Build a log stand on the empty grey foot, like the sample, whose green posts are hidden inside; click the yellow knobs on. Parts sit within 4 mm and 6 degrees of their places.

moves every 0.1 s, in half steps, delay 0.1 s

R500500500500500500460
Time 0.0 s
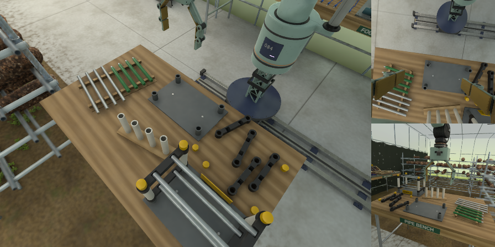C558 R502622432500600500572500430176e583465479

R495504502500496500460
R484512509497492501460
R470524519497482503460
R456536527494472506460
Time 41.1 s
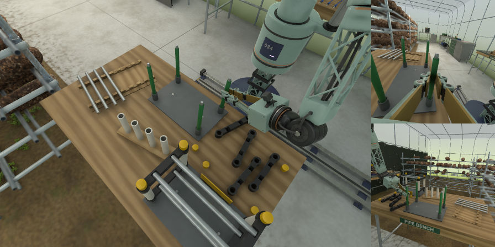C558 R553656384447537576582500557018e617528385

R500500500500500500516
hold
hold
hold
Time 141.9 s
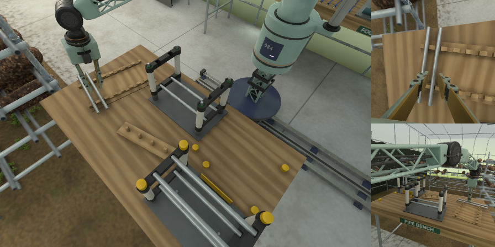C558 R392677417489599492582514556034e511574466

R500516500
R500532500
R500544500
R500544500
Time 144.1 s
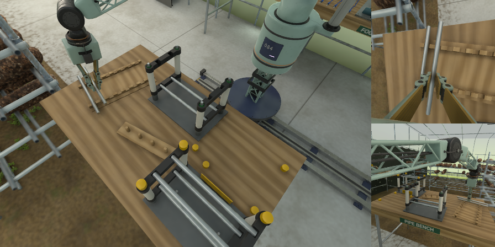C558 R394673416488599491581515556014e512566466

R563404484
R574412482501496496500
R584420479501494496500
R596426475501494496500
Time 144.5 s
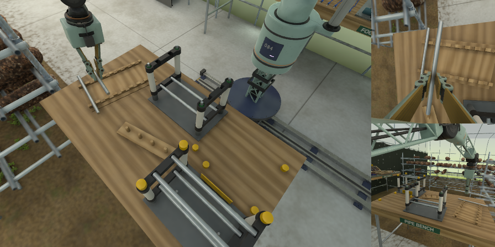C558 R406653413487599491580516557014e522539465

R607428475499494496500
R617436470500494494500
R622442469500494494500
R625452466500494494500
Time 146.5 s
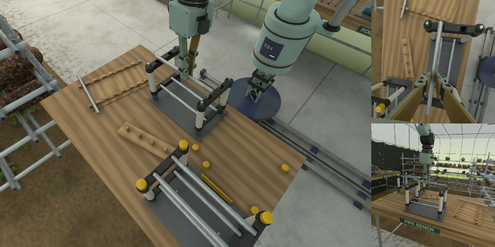C558 R508628387494599487569514571014e584473459

R500508500
R500516500
R500524500
R500524500
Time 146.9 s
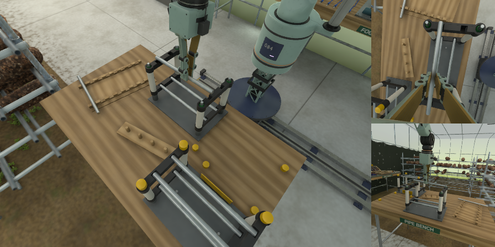C558 R508630387494599487569514571014e584473459

R497522501
R495518502
R497516503501500503500
R499516502504500506500
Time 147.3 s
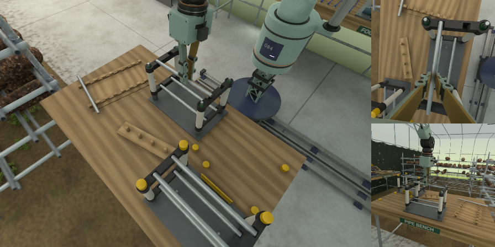C558 R507634387494599487569514571014e582475457

R501514498506500506500
R501512498506500506500
R503508499
R502504501
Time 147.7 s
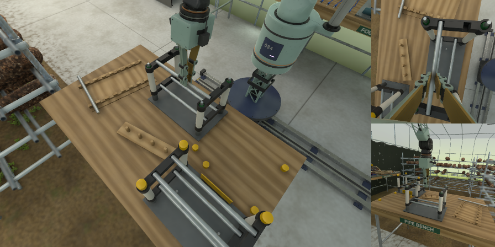C558 R507637387491599490569514571014e582476455

hold
R500500500
hold
hold
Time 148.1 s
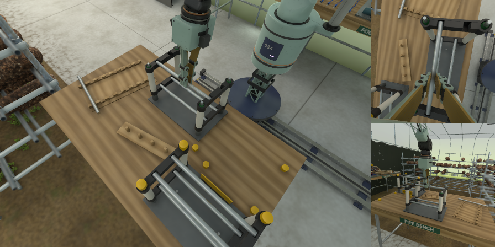C558 R508638387490599490569514571014e582476454

R500500500502500501519
hold
hold
hold
hold
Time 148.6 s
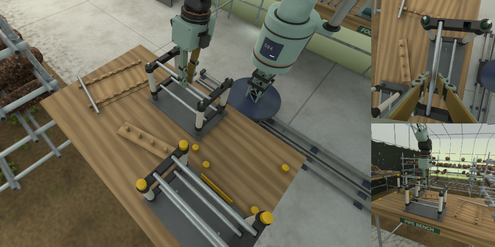C558 R507638387490599491569514572033e582476454

hold
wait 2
R497484501
R489464502
R464444506497502501500
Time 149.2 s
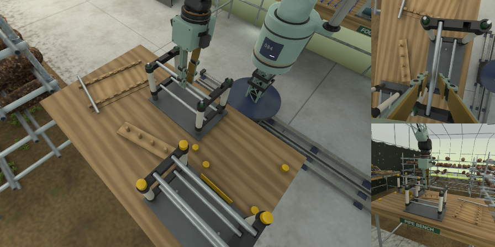C558 R507637387490599491569514572034e583476454

R434442512497504501500
R402456518497506501500
R382474521497506501500
R370494523497506501500
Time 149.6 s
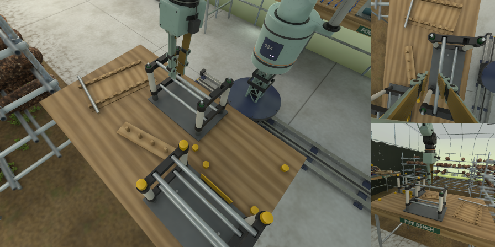C558 R496626390489599490570515570034e580475459

R368504525497506503500
R368514523498506506500
R368520523497506508500
R370524523497506508500
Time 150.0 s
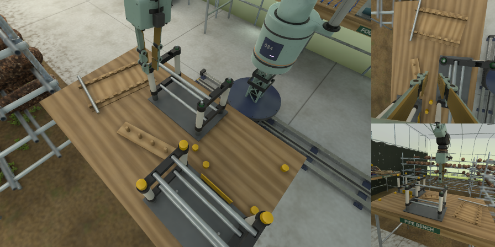C558 R469626395489599489573516567034e565485461

R370524525495506507500
R370530523495506509500
R370534523497506509500
R373538522497508509500
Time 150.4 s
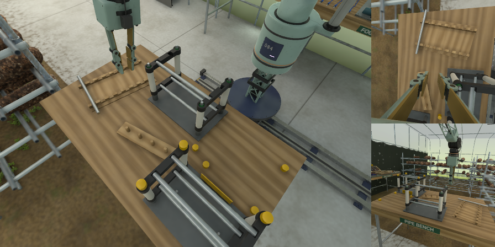C558 R443630400487598488575518564034e549500462

R373542522
R375550523497506508500
R378556520495506509500
R387562519495506509500
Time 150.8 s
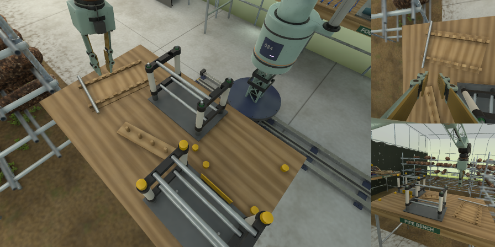C558 R418638405485598487577520560034e533520463

R393566519497506509500
R405574515
R417582513497504508500
R428590510497504508500
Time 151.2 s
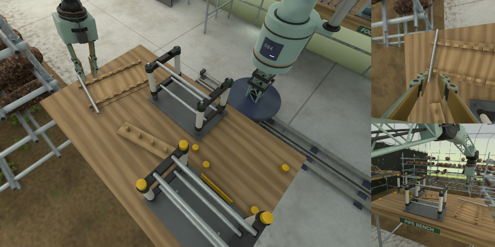C558 R397651409482598487579522557034e519546465

R440598506497504508500
R456596503
R474580501
R487554500
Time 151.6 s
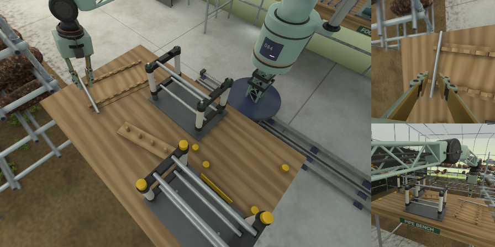C558 R385669411481597486580524556034e511573465

R494530498
R498516499
hold
hold
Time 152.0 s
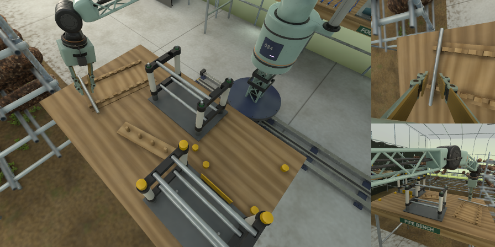C558 R383677411479597486579525555034e510578465

hold
hold
R498516499500502500500
R498532499
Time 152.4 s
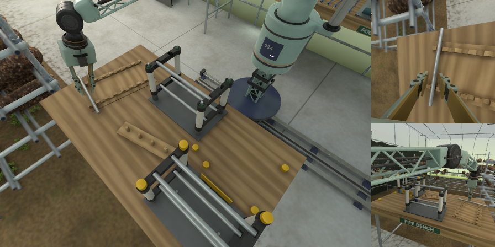C558 R383677411479597486579526555034e510576465

R501546498
R501542498
R500532500
R498522499
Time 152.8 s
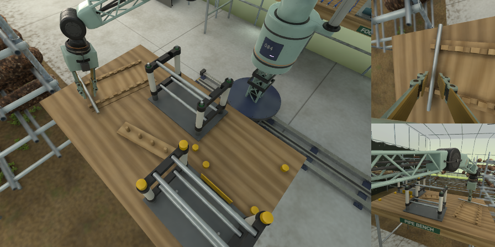C558 R383684411479597486580526555034e510581465

hold
R500500500
R500500500500500500467
hold
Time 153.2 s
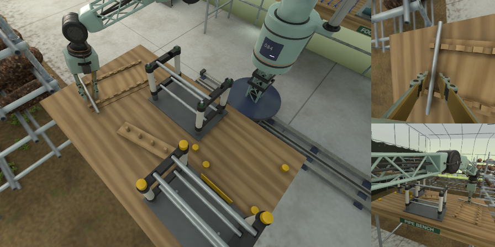C558 R383687411479597486580526555034e510583465

hold
hold
hold
hold
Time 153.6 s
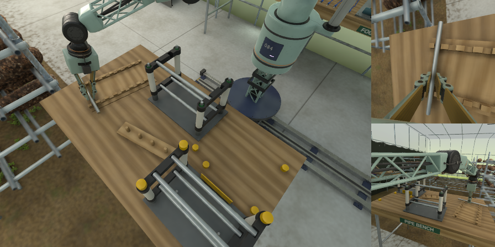C558 R383687411478597486580526555015e510583465

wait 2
R502480501
R502458501
R506420502
R511396500
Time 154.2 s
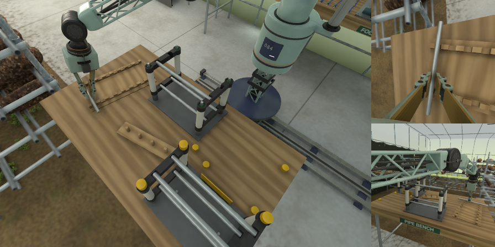C558 R383683411478596486580526554014e510579465

R524376498501498498500
R535370498
R549384499501498498500
R558396498
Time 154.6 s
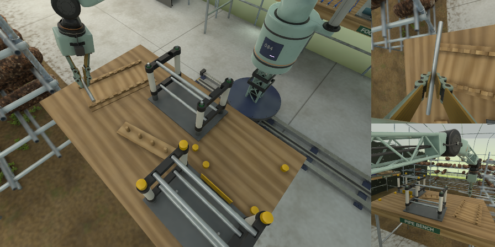C558 R387661410478596485579527555014e514558466

R570408495499496496500
R579418494
R589428494501496496500
R598436493501496496500
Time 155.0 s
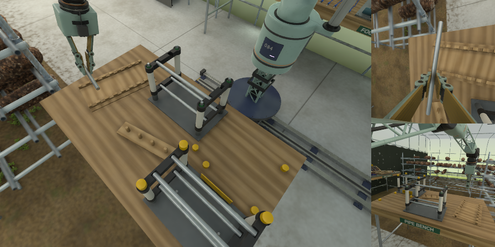C558 R401641410478596484578527556014e525530467

R609442493501494496500
R620450492500494494500
R629458491500494494500
R631470490502494494500
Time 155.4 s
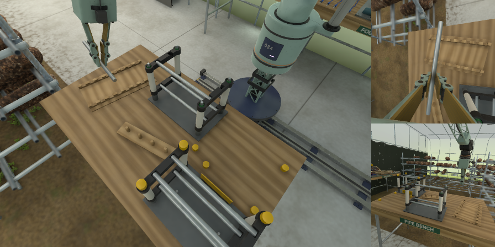C558 R423629408478596482576528558014e541505469

R633478491502494494500
R636486489503494492500
R638490490501492492500
R638498490501492492500
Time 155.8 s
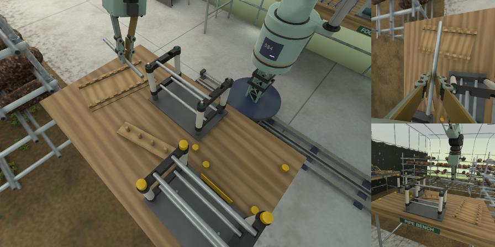C558 R450624406479596481574529561014e559486470

R635502491500494494500
R636504489500494494500
R636506489500494494500
R636508489502492494500
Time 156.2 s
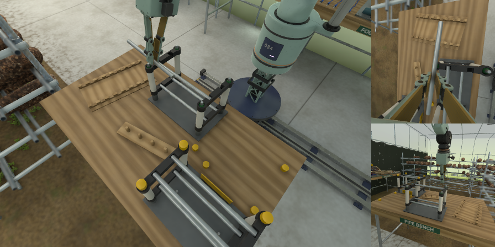C558 R478624404480596479572528563014e575473471

R636510489502492494500
R629510489500494494500
R618510491500494494500
R592510493
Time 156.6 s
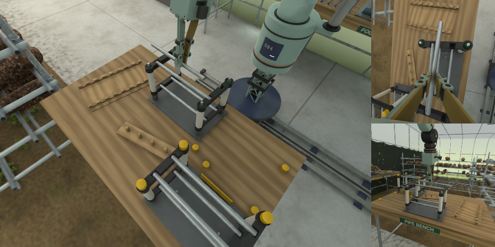C558 R506626402482596478569528566014e590464472

R566510494500496494500
R538510495
R518508496
R507506498
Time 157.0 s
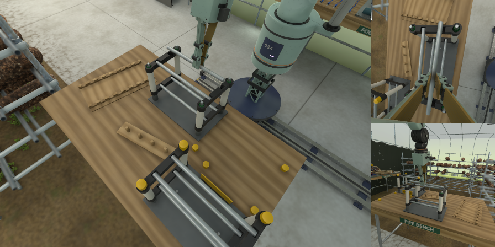C558 R520628401484596478568527568014e597461472

hold
hold
hold
R498506499
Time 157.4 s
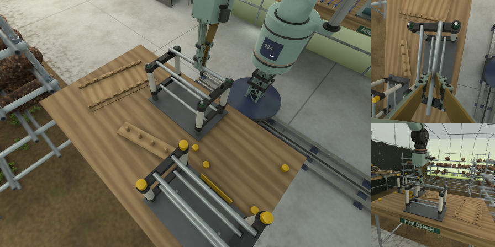C558 R521628401485596478568526568014e597461471

R498514499502500501500
R500522500
R500524500
R499522502
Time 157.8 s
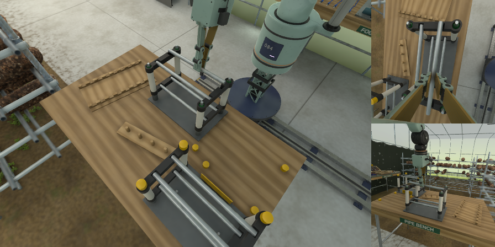C558 R521631401485597479568526568014e595462470

R495520502
R497518503503500503500
R499516502505500504500
R501514498504500506500
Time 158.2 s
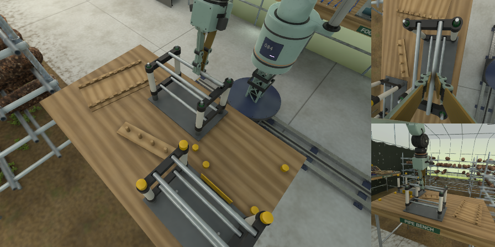C558 R521635401485597479568526568014e593464468

R501510498504500506500
R503508499
R503504499503500503500
hold
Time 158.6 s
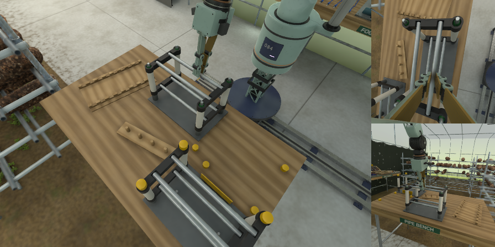C558 R521638401482597482567526569014e593465465

R500500500
hold
hold
R500500500502500501519
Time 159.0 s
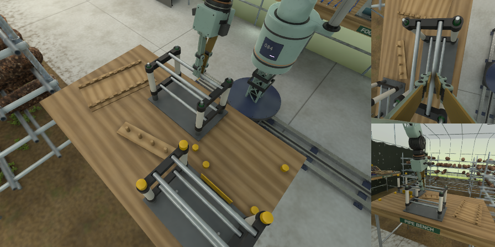C558 R521638401481597482567526569014e593465465

hold
hold
R500500500500500500500
hold
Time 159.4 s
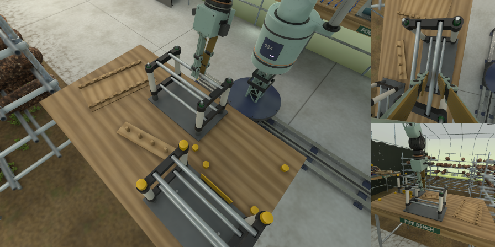C558 R521638401481597483567526570033e593465465

hold
R502482501
R503462499
R512432490
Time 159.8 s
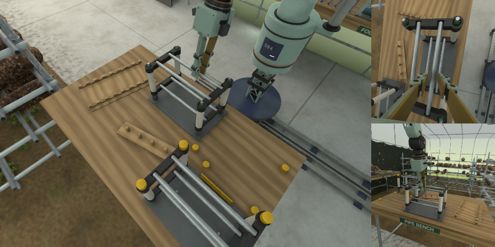C558 R521637401481597483567526570034e594465465

R523418477501500498500
R545422457503500497500
R564444440506500496500
R580480420506500494500
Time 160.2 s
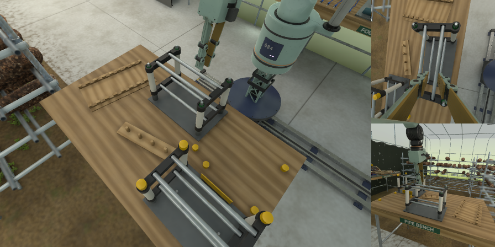C558 R526622397482597483567525570034e603459469

R589510411505500493500
R593534408505500493500
R594546411505498493515
R590554416503498492500
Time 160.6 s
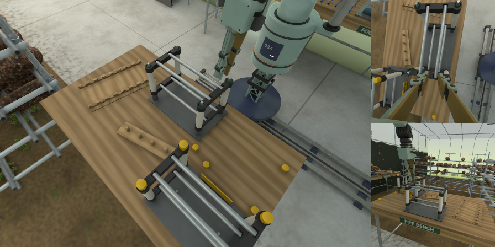C558 R543622380485598488569520570034e610460459

R587560417503500492500
R587566419503500492500
R585568418501498492500
R584570420501498492500
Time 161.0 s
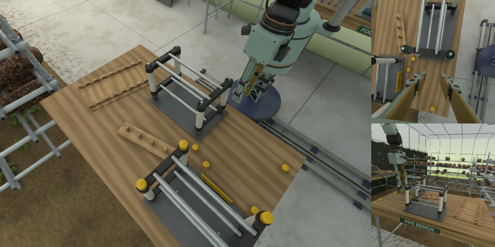C558 R561633362488599492569514571048e614468443

R584572422501498492500
R584572420503500492500
R582572421503500492500
R582572421500500494500
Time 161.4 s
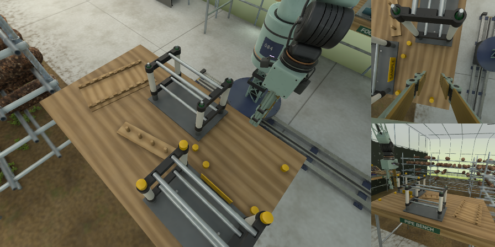C558 R578647346492600495569509572049e617479426

R584572422500500494500
R584572422500498494500
R582574421501498492500
R575570427500500494500
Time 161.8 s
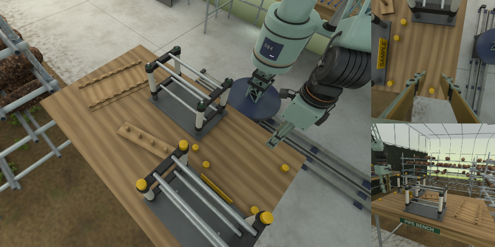C558 R594662330495600499570504572049e623492409

R571564434500500494500
R555552448
R536538464498500495500
R520524480
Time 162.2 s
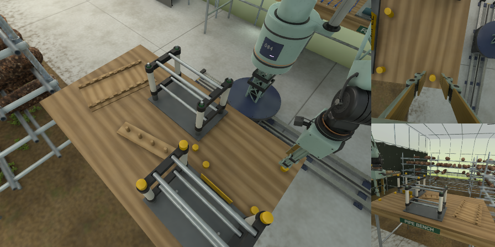C558 R608675316498600502569500572049e629506396

R510514489
hold
hold
R500500500
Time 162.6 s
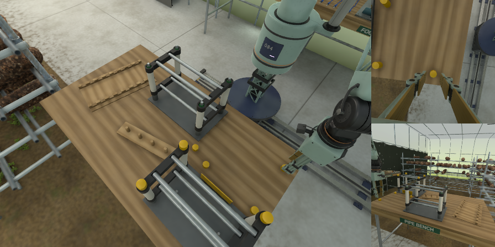C558 R611678313500600501570500572049e630509393

hold
hold
hold
R499518502
R499536502
